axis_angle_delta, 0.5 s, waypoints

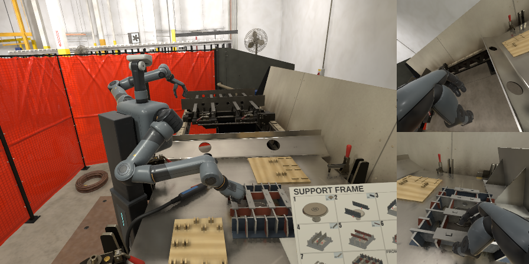R 137 -526 104, 36 34 -87, 54 -84 -11, 26, tips 17 17 124, 26 75 125, 6 43 74, -13 40 66. L 515 241 425, 0 -1 -100, -92 39 0, 45, tips 17 -16 123, 26 -78 125, 6 -77 125, -15 -78 121. Base. Camera -541 -1021 714, 65 68 -34, 70 -71 -5

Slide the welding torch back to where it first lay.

right position: 2.6 1.1 1.9; rotation: -0.26 -0.13 0.96 15.3; gripper: 2.6; thumb: 0.0 0.0 0.0; index: 0.0 0.0 0.0; middle: 0.0 0.0 0.0; ring: 0.0 0.0 0.0
left position: 0.0 0.0 0.0; thumb: 0.0 0.0 0.0; index: 0.0 -0.1 0.0; middle: 0.0 0.0 0.0; ring: 0.0 0.0 0.0
base: 0.0 0.0 0.0
